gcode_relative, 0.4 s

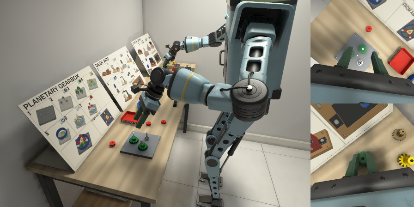R 530 -573 29, 49 -22 -84, -42 -91 0, 20. L 408 477 123, 42 24 -87, 48 -88 -1, 50. Base. Camera 167 1087 576, 23 -84 -49, -96 -27 0

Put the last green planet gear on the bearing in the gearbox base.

T1 G91 G1 X0.2 Y-0.1 Z17.6 A0.0 B0.0 C0.0 S8.0
